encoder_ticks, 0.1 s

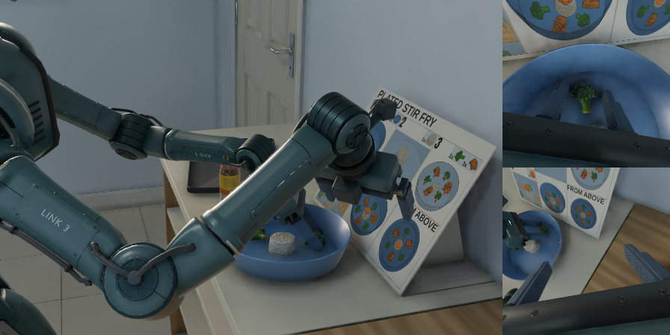R joints 54 40 -17 83 -112 90 -25, 604 -301 220, 47 44 -76, 67 -74 -1, 110. L joints 56 2 -60 63 -149 63 28, 633 -43 25, 53 -25 -81, -41 -91 1, 50. Torso joints 387. Base. Camera 193 -1068 611, 27 89 -37, 96 -28 1
2657,2499,1850,2987,778,3077,1769,110,2687,2075,1367,2764,358,2765,2369,50,387,0,0,2048

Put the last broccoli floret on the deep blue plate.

2657,2499,1850,2987,778,3077,1769,110,2688,2080,1368,2777,358,2776,2375,50,387,0,0,2048
